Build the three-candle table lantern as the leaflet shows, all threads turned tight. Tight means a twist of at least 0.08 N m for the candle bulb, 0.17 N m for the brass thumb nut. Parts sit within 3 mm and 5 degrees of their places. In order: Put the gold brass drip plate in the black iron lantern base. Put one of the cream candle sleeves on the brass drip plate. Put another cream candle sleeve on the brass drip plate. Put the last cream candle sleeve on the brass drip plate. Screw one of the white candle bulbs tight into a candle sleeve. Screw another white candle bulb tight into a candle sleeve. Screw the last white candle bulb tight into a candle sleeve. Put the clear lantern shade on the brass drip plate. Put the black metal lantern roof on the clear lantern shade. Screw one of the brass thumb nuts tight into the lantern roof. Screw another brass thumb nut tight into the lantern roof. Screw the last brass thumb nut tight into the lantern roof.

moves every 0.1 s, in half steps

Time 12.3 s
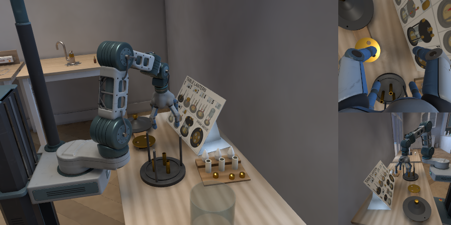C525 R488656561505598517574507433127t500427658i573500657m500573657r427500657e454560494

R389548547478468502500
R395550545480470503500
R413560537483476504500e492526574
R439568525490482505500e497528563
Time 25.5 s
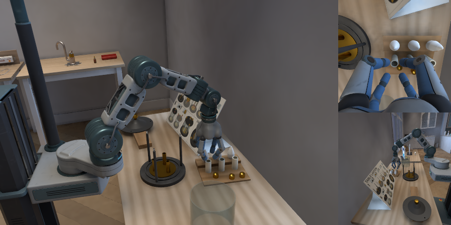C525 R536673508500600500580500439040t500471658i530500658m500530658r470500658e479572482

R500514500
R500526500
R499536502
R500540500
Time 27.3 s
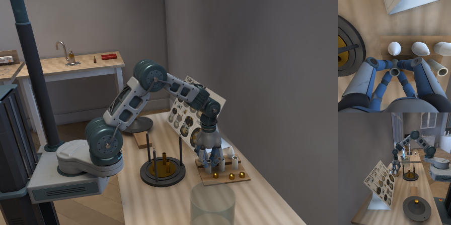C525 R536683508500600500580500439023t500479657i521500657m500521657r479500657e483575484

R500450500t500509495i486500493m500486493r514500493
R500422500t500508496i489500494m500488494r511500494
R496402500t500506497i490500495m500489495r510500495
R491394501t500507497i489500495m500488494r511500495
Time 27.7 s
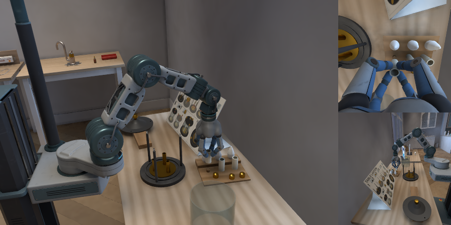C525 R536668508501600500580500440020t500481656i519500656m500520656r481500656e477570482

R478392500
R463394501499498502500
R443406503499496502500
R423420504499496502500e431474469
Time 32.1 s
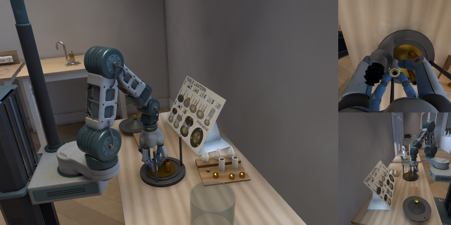C525 R477681510501600499586499449033t500474657i526500656m500526656r474500656e448560475

Rt500496501
R500498500
R500484500t500499501
R502466501
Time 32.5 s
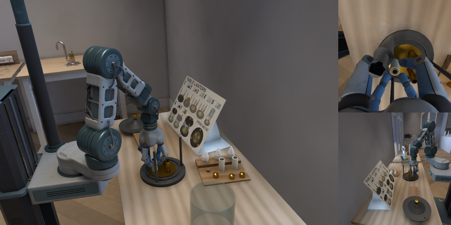C525 R477679510501600499586499449039t500471658i529500657m500529657r471500657e448560474

R506442500
R511422500
R522408500
R537402499499502502500
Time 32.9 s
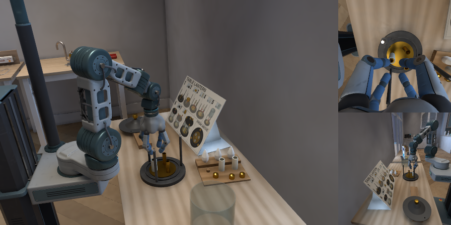C525 R480662510501600500586499449039t500471658i529500657m500529657r471500657e441558465

R554408500499504502500
R571420500
R585436501498504499500
R596450501498504499500
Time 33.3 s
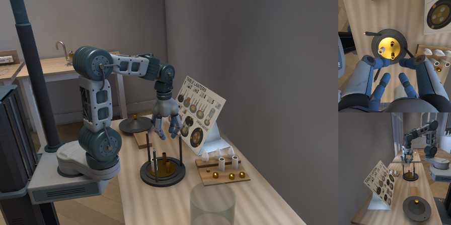C525 R496646510501600500585499447039t500471658i529500657m500529657r471500657e442558465

R603466499500506500500e560508532
R606478498500506500500
R608488497500506500500
R611496501
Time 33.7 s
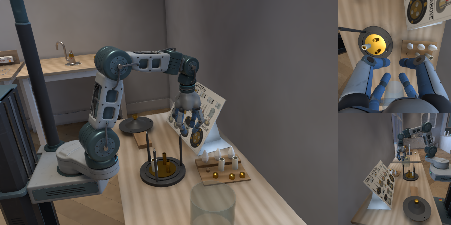C525 R518641510499600500583500444039t500471658i529500657m500529657r471500657e456560472

R610508500499504497500
R606518498501506498500
R599538500501506498500
R590558501
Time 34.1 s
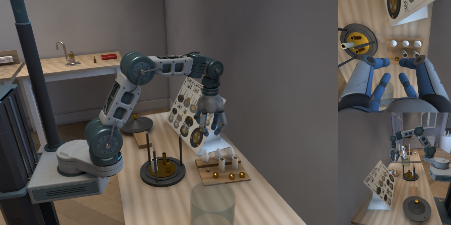C525 R540646510499600500581501441039t500471658i529500657m500529657r471500657e473568480

R573578500499502497500
R556590500
R534594500501502498500e541544510
R519588501e527540502
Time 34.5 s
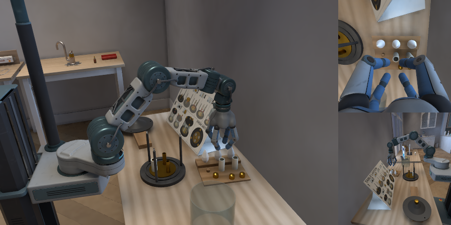C525 R550665510499600500580501440039t500471658i529500657m500529657r471500657e486577484

R509566499
R502542501
R499520502
hold
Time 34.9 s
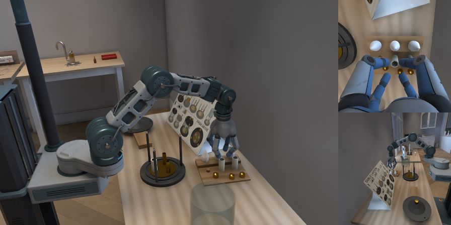C525 R551672510500600500580500440039t500471658i529500657m500529657r471500657e488581485

hold
R500500500
R500502500
R500514500
R501528498
R501536498
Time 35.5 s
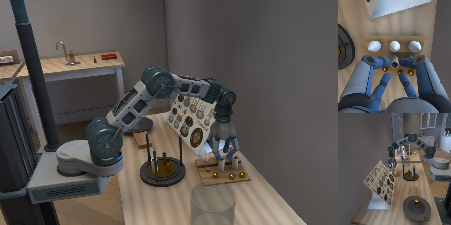C525 R551675510500600500580500440039t500471658i529500657m500529657r471500657e489582485

R500538500
R500536500
R500530500
R500516500
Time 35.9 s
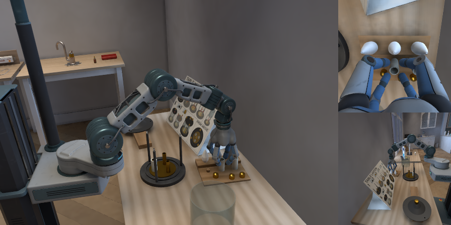C525 R551683510500600500580500440039t500471658i529500657m500529657r471500657e491585486

hold
hold
R500500500t500505500i496500500m500496500r504500500
hold
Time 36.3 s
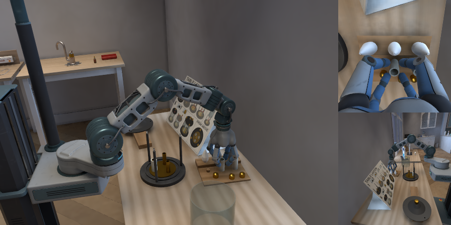C525 R551684510500600500580500440036t500473658i528500657m500528657r472500657e491585486

Rt500506499m500495500
Rt500505499i496500500m500495500r504500500
Rt500503500i496500500m500496500r504500500
Rt500500501i499500500m500499500r501500500
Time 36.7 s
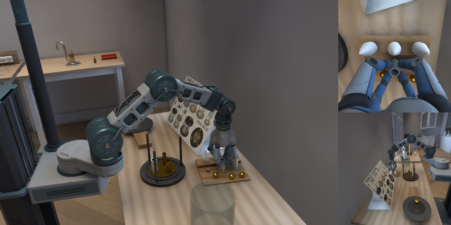C525 R551684510500600500580500440025t500478657i523500657m500522657r477500657e491585486

Rt500502499i496500498m500495498r504500498
Rt500501500i498500500m500499500r502500500
R500498500t500504498i495500498m500495498r504500498
R500484500t500507497i491500496m500490496r509500496
R500466500t500509496i487500494m500486493r513500494
R500440500
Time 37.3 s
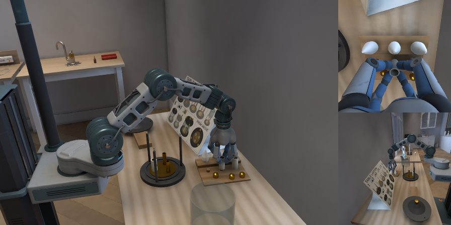C525 R551680510500600500580500440020t500480656i520500656m500520656r480500656e490584485

R497420501i489500495
R493404502500502500500
R484396502499504502500
R473398504499506502500
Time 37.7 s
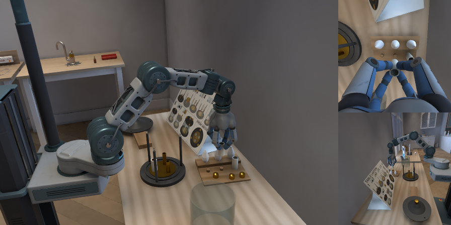C525 R550661510500600500579500439020t500480656i519500656m500519656r480500656e485576484

R458404507499508502500
R440414511500512500500
R426424514500516500500e436462482
R412440515499518502500e431466478
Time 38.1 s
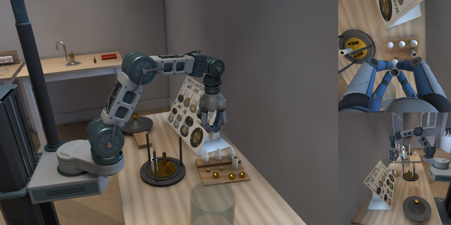C525 R538642512501600500573500432020t500480656i519500656m500519656r480500656e473567481

R405454517499518502500
R398470520499520502500
R395482521499522502500
R393492521499522502500
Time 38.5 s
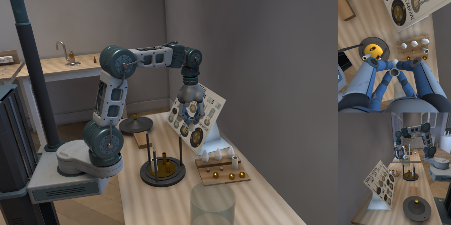C525 R517635516501600500563499422020t500480656i519500656m500519656r480500656e457560476

R394502519501522503500
R398522518501520503500
R407544517499518502500
R428570515499514502500
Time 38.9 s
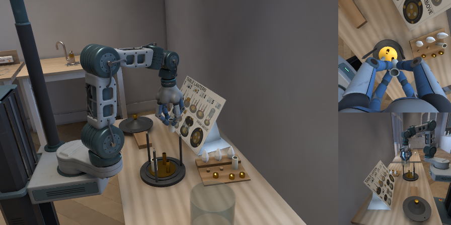C525 R496639520501600500551499414020t500480656i519500656m500519656r480500656e446557470

R449588510501510503500
R473594504
R489586502502502501500
R497564501
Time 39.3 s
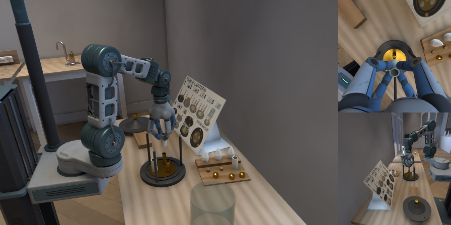C525 R488658521500600500546500411020t500480656i519500656m500519656r480500656e448558473

R500540500
R501520498500500500500
hold
hold
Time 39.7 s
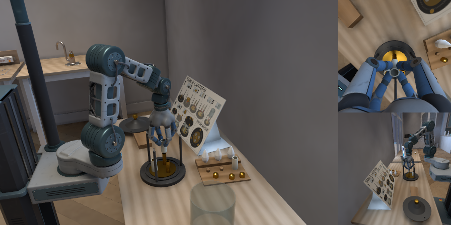C525 R488663521500600500546500411020t500480656i519500656m500519656r480500656e450559476

R500498500
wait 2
R500508500
R499516502
R499518502
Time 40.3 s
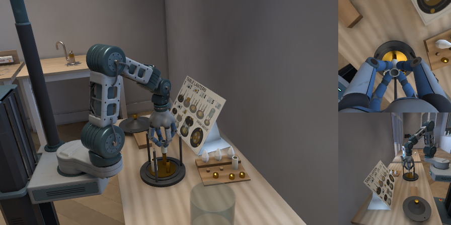C525 R488665521500600500546500411020t500480656i519500656m500519656r480500656e450559476

R498518499
R499522497
R500528500
R502536501
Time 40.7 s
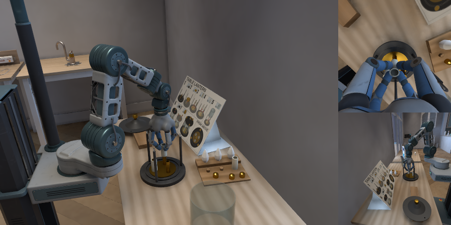C525 R488670521500600500546500411020t500480656i519500656m500519656r480500656e452559479

R500540500e517514517
R498542499e514514514
R498538499
R500528500
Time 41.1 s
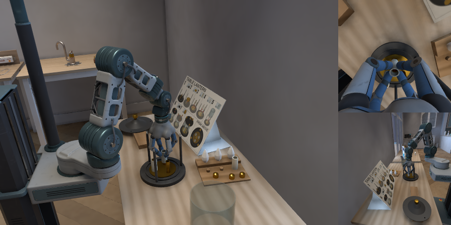C525 R488678521500600500546500411020t500480656i519500656m500519656r480500656e456562482

R502518501
R501508498
hold
hold
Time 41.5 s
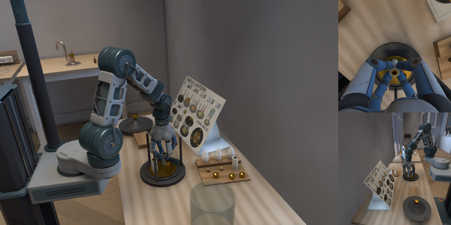C525 R488681521500600500546500411020t500480657i520500656m500519656r480500656e457563484

Rt500506498i492500497m500491496r509500496
Rt500502499i497500499m500497499r503500499
Rt500499500i501500500m500501500r499500500
Rt500497500i503500500m500503500r497500500
Rt500495500i505500500m500505500r495500500
Rt500492500i508500500m500508500r492500500
Ri506500501m500507501r494500501
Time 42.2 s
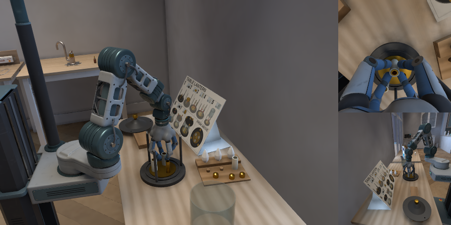C525 R488681521500600500546500411031t500475657i524500656m500524656r475500656e457563484

Rt500496501i505500501r496500501
R500496500r498500501
R500484500
R500466500
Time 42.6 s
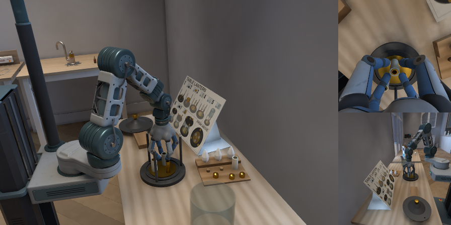C525 R488680521500600500546500411039t500471658i529500657m500529657r471500657e456563483

R500438500
R502416501
R509402499500498500500
R518396498
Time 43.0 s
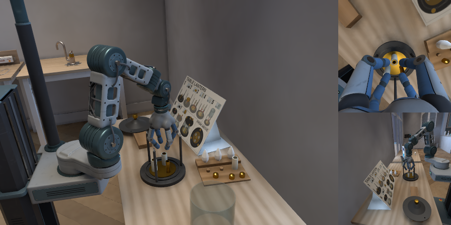C525 R489663521501600500547500412039t500471658i529500657m500529657r471500657e449559475

R536400495499494502500
R557410492499490502500
R581434491497486501500
R597458488498484499500
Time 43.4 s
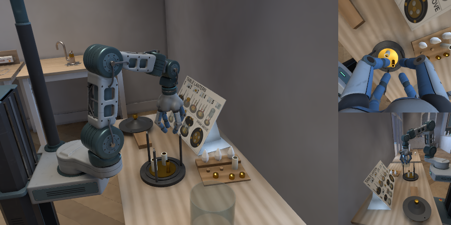C525 R500645520500600500552500415039t500471658i529500657m500529657r471500657e450558473

R608484488500484500500
R610504487500482500500
R610520487498482499500
R610526487499482497500
